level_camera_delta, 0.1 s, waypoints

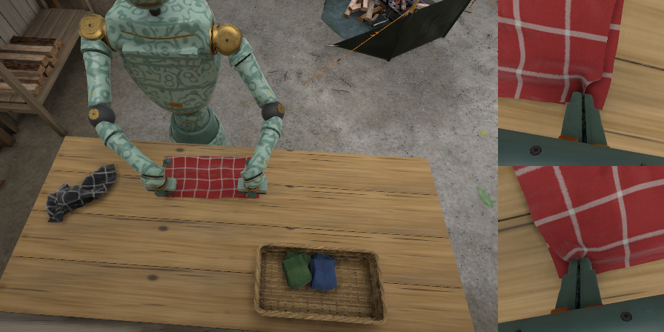R -329 1101 471, 0 99 11, 100 1 -5, 2. L 25 1099 463, 0 100 9, 100 1 -6, 2. Base. Camera 1900, 1 88 48, 100 -1 0

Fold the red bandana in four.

R500502500499500500498 L499502500500500500498 B500499500
